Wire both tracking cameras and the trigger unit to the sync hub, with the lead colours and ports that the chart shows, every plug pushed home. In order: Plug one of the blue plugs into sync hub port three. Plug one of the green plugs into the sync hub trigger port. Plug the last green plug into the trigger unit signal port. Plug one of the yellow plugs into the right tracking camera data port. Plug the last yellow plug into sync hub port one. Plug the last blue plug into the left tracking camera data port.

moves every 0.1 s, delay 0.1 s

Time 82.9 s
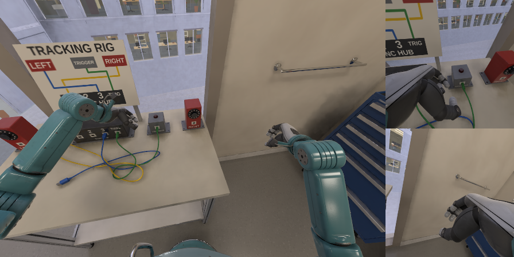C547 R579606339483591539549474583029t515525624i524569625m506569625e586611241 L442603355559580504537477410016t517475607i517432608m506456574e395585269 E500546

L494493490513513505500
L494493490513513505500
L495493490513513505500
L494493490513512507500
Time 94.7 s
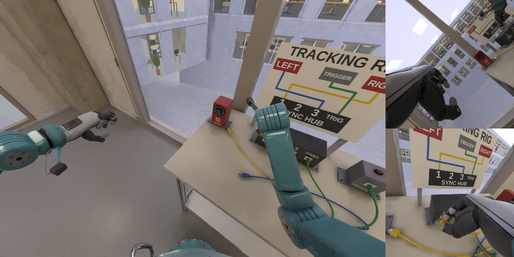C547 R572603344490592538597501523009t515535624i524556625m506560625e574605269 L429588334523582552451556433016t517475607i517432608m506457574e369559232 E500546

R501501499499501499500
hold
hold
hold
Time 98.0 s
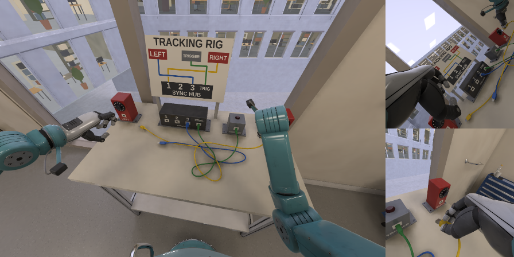C547 R573603343491593537598500522009t516534624i523556625m506559625e570606267 L429589335523582552451556433016t517475607i517432608m506457574e370559232 E500546

hold
hold
hold
hold
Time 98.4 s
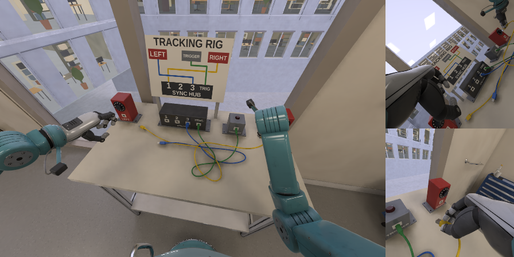C547 R573603343491593537598500522009t516534624i523556625m506559625e570606267 L429589335523582552451556433016t517475607i517432608m506457574e370559232 E500546

Rt496515495i500497499
hold
hold
hold
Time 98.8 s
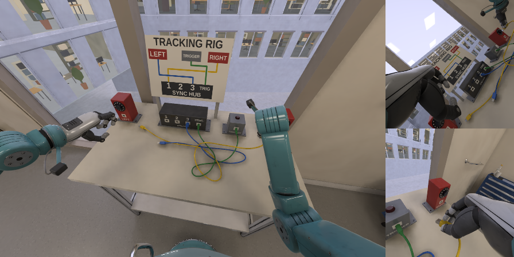C547 R573603343491593537598500522009t515534624i524556625m506559625e570606267 L429589335523582552451556433016t517475607i517432608m506457574e370559232 E500546

hold
hold
hold
hold
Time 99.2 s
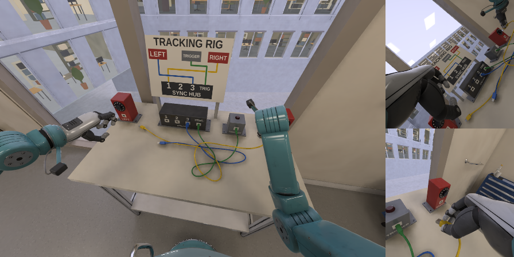C547 R573603343491593537598500522009t515534624i524556625m506559625e570606267 L429589335523582552451556433016t517475607i517432608m506457574e370559232 E500546

hold
hold
hold
hold
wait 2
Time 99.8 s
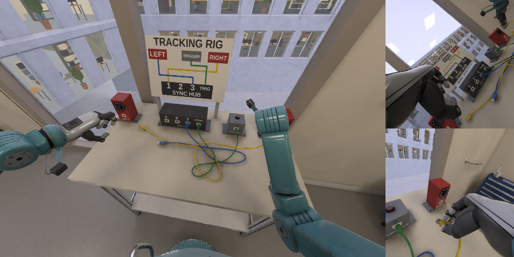C547 R573603343491593537598500522009t515534624i524556625m506559625e570606267 L429589335523582552451556433016t517475607i517432608m506457574e370559232 E500546

hold
hold
hold
hold
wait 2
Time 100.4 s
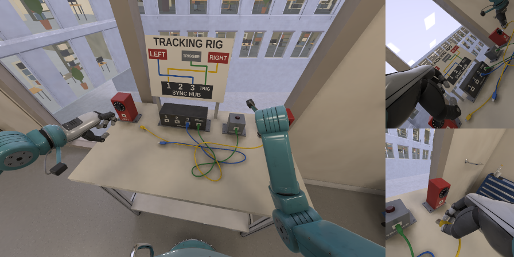C547 R573603343491593537598500522009t515534624i524556625m506559625e570606267 L429589335523582552451556433016t517475607i517432608m506457574e370559232 E500546

hold
hold
hold
hold
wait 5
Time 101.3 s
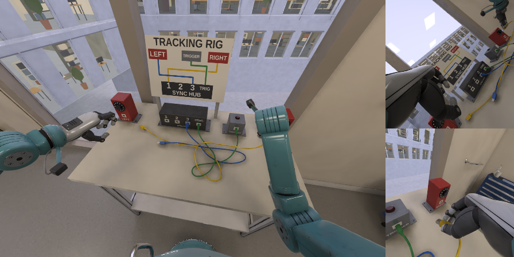C547 R573603343491593537598500522009t515534624i524556625m506559625e570606267 L429589335523582552451556433016t517475607i517432608m506457574e370559232 E500546

hold
hold
hold
hold
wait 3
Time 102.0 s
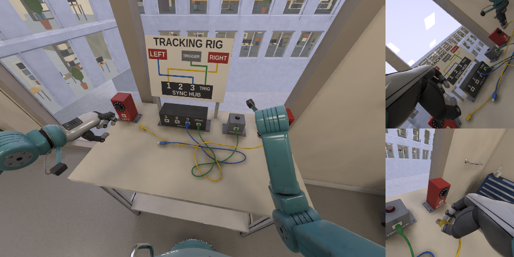C547 R573603343491593537598500522009t515534624i524556625m506559625e570606267 L429589335523582552451556433016t517475607i517432608m506457574e370559232 E500546

hold
hold
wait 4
Rt496515495i499496498m500492496
hold
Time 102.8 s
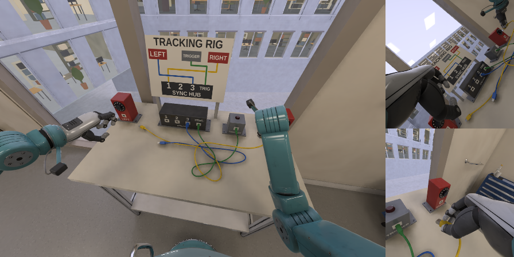C547 R573603343491593537598500522009t515534624i524556625m506559625e570606267 L429589335523582552451556433016t517475607i517432608m506457574e370559232 E500546

hold
hold
hold
hold
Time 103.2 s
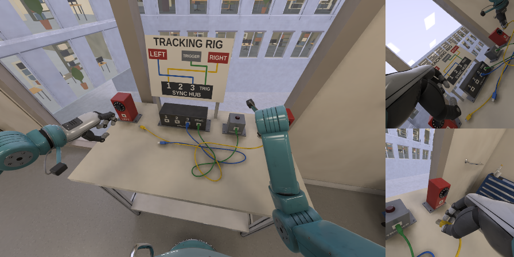C547 R573603343491593537598500522009t513534624i524556624m506559625e570606267 L429589335523582552451556433016t517475607i517432608m506457574e370559232 E500546

hold
hold
hold
hold
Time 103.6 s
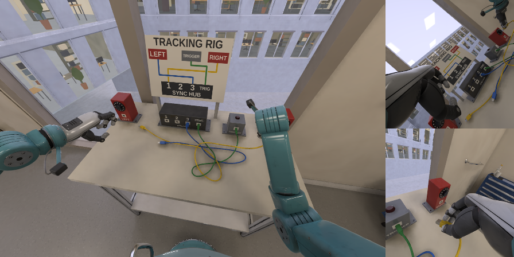C547 R573603343491593537598500522009t513534624i524556624m506559625e570606267 L429589335523582552451556433016t517475607i517432608m506457574e370559232 E500546

hold
hold
Rt499515495
hold
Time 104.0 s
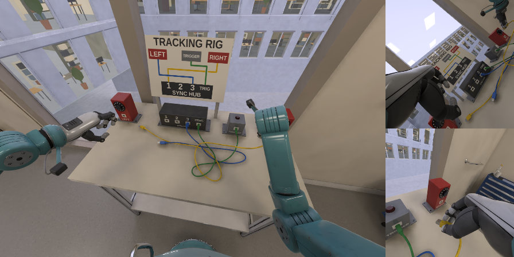C547 R573603343491593537598500522009t513534624i524556624m506559625e570606267 L429589335523582552451556433016t517475607i517432608m506457574e370559232 E500546

hold
R515508499503502496500
R532517498506504492500
R542522497508505490500
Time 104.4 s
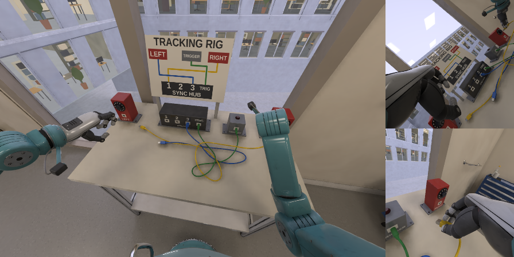C547 R577605343496592540598496520009t514534624i524556624m506559624e572607266 L429589334523582552451556433016t517475607i517432608m506457574e370559232 E500546

R545524497509505489500
R544526499509505488500e525505469
R542527502509506488500e522502475
R532529510508505489500
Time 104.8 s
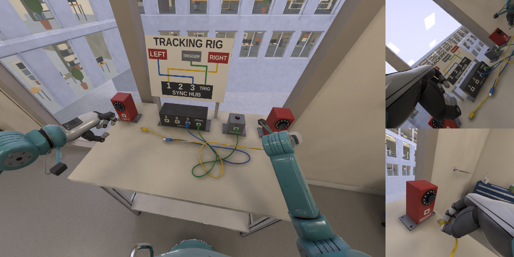C547 R599617343517584552597476508007t516535624i523554624m506558624e584611250 L429588334523582552451556433016t517475607i517432608m506457574e370559232 E500546

R520530519508505490500i500499500
R510523522506504492500
R505514521505502494500t495514494i499498499
R502506517
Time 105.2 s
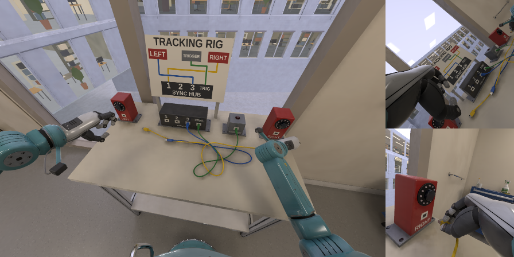C547 R605626351528577557594465501006t517535624i523553624m506559624e583610251 L429589334523582552451556433016t517475607i517432608m506457574e370559232 E500546

R502502513501500499500
R501500508
hold
Rt495514496
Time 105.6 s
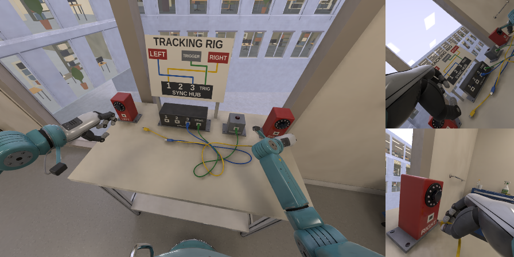C547 R605627356530575559593463500005t516535624i523552623m506559624e581609256 L429588334523582552451556433016t517475607i517432608m506457574e370559232 E500546

hold
hold
hold
hold
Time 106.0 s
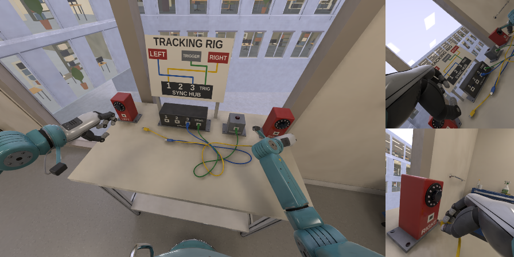C547 R605627356530575559593463500005t515535624i522551623m506559624e581609256 L429588334523582552451556433016t517475607i517432608m506457574e370559232 E500546

hold
hold
hold
hold
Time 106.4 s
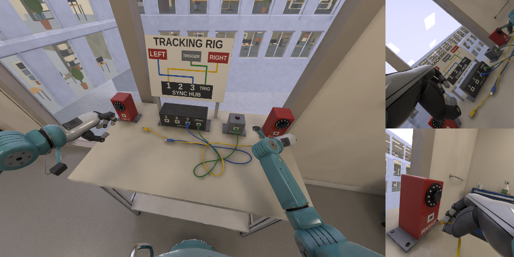C547 R605627356530575559593463500005t515535624i522551623m506560624e581609256 L429588334523582552451556433016t517475607i517432608m506457574e370559232 E500546

Rt495513495
hold
hold
hold
